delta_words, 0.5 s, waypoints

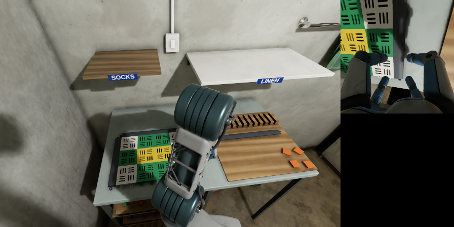R 131 646 436, -19 98 -2, 78 13 -61, 71, tips 0 -45 157, 45 0 157, 0 45 157, -45 0 157. Base. Camera 1541, 0 67 74, 100 0 0

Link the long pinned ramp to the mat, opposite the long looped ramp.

R right 81 down 2 away 86 tipaway 11 ccw 31 tipright 4 open 1t500500500i500500500m500501500r500500500 B500500500
